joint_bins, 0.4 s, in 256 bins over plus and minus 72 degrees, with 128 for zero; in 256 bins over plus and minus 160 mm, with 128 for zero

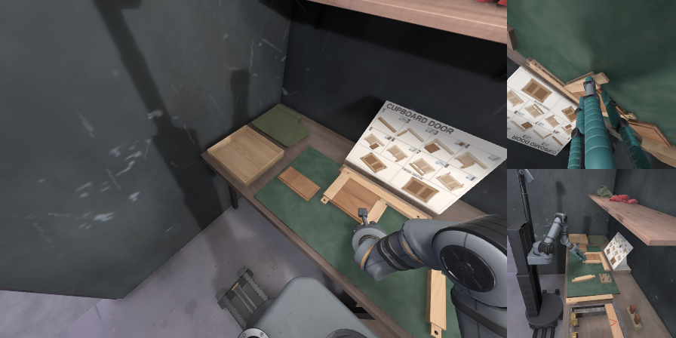R joints 62 -122 41 136 74 -48 100, 468 93 888, 68 1 -73, -73 -1 -68, 41. Torso joints 764. Base. Camera -8 222 1589, 43 43 -80, 71 -71 0

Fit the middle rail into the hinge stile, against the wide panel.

127 154 110 128 95 171 109 102 128 128 128 128
